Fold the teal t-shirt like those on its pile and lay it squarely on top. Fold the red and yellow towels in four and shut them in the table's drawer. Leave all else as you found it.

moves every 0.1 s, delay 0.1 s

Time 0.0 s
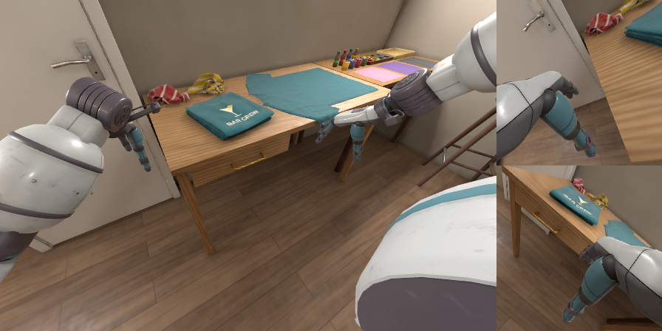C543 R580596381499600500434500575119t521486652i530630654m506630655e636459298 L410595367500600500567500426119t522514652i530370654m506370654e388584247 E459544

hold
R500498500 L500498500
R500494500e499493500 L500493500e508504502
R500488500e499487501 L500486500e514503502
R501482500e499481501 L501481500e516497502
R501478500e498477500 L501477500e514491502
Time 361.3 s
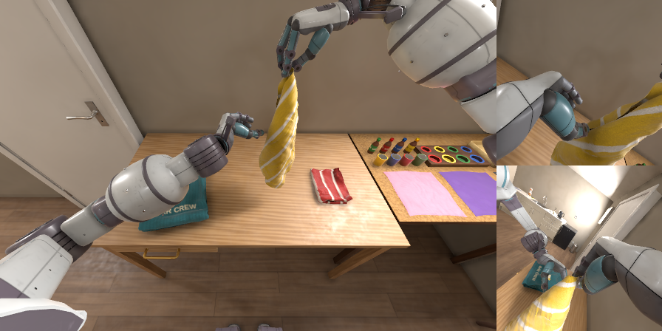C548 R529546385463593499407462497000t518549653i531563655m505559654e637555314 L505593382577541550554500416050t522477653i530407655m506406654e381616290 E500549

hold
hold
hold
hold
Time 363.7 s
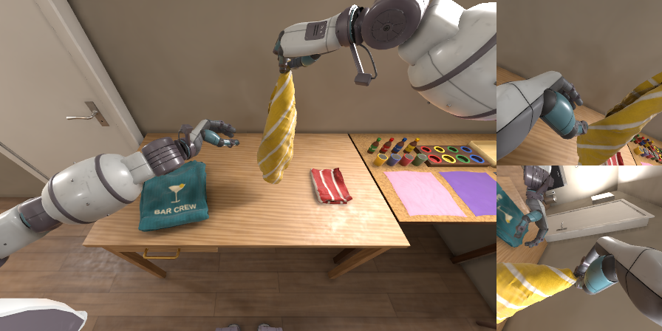C548 R529546391490565575403478506000t519550653i531563655m505559654e651553298 L486602380586544528531500405040t521472653i530412654m506412654e354595274 E500549

R499502501508503498500 L492504500500503500500
R499501501505502499500 L495502500
L498500500
hold
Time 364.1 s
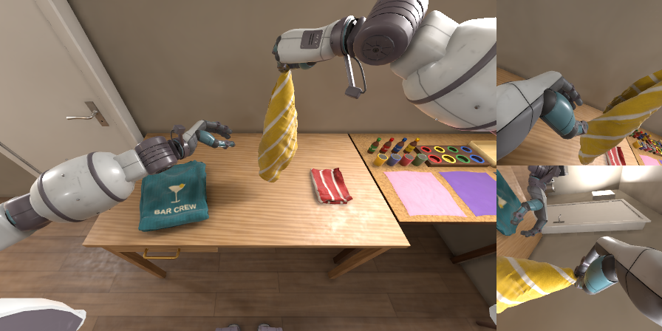C548 R528546391495556582403479508000t519550653i531563655m505560655e651555297 L482604380587544524526500404040t521472653i530412654m506412654e351591272 E500549

R501500500
hold
hold
hold
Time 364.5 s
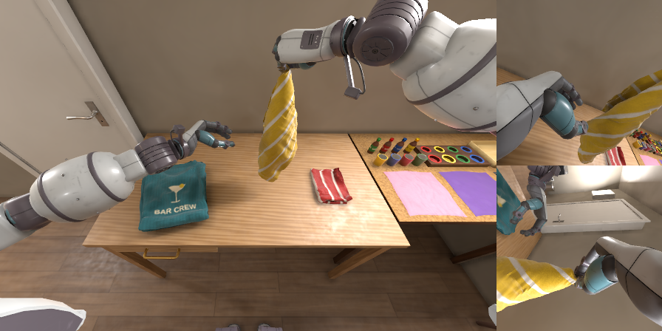C548 R529546392495556583403479508000t519550653i531563655m505560655e651555297 L482604380587544524526500404040t521472653i530412654m506412654e351591272 E500549

hold
hold
hold
hold
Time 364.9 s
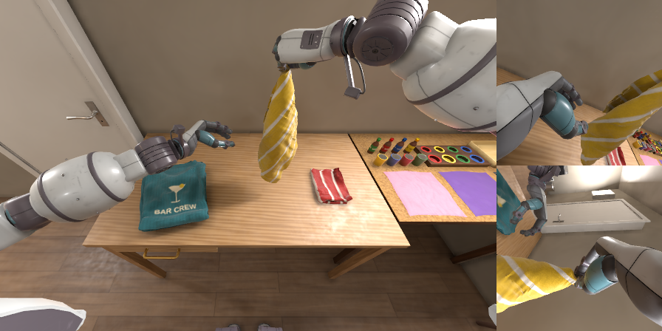C548 R529546392495556583403479508000t519550653i531563655m505560655e651555297 L482604380587544524526500404040t521472653i530412654m506412654e351591273 E500549

hold
hold
hold
hold
